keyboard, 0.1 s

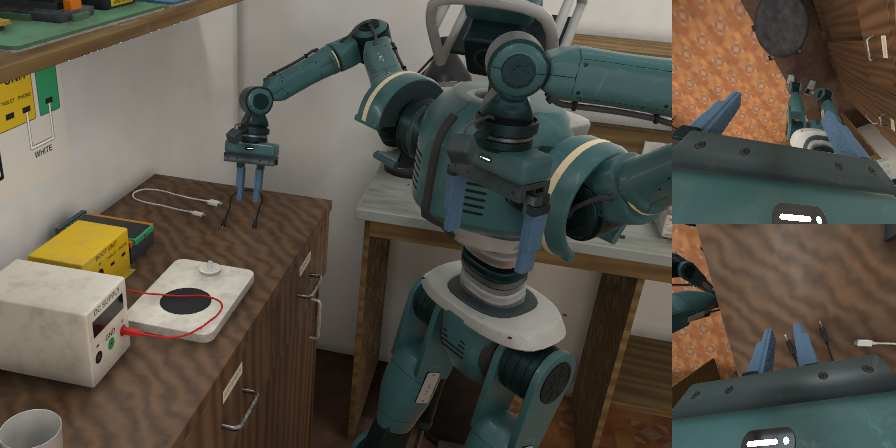R -160 618 1428, -5 96 -27, -99 0 17, 26. L 199 363 744, 0 100 0, -55 0 84, 110. Base. Camera 713, 2 43 90, 100 -6 0

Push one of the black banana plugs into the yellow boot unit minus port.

R> d3 f9 w12 q2
